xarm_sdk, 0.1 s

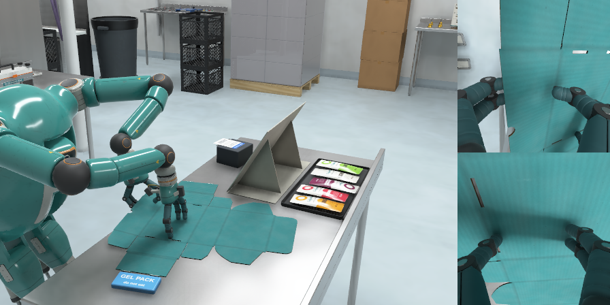R 552 -54 20, 14 2 -99, -1 100 2, 94, tips 0 -56 146, 12 55 147, -12 56 147. L 409 65 8, 36 0 -93, 93 1 36, 49, tips 0 33 130, 12 -33 131, -12 -33 131. Base. Camera 1009 -1302 797, -21 90 -37, 97 23 1
right.set_servo_cartesian([552.3, -53.8, 20.2, 178.7, 7.9, -179.7])
right.set_gripper_position(637)
right.move_thumb(0.0, -56.5, 145.6)
right.move_index(11.5, 54.5, 147.0)
right.move_middle(-11.5, 55.6, 146.7)
left.set_servo_cartesian([409.0, 65.2, 8.0, 158.6, 0.3, 90.3])
left.set_gripper_position(329)
left.move_thumb(0.0, 33.2, 129.7)
left.move_index(11.5, -32.7, 131.3)
left.move_middle(-11.5, -32.8, 131.3)
base.move(0.0, 0.0, 0.0)

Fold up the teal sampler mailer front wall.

right.set_servo_cartesian([552.3, -54.5, 11.8, 180.0, 7.9, -179.6])
right.set_gripper_position(653)
right.move_thumb(0.0, -56.3, 145.5)
right.move_index(11.5, 59.4, 147.5)
right.move_middle(-11.5, 56.0, 146.4)
left.set_servo_cartesian([425.9, 65.4, 37.1, 157.1, -0.1, 90.3])
left.set_gripper_position(323)
left.move_thumb(0.0, 33.1, 129.8)
left.move_index(11.5, -31.7, 130.3)
left.move_middle(-11.5, -31.8, 130.3)
base.move(0.0, 0.1, 0.0)
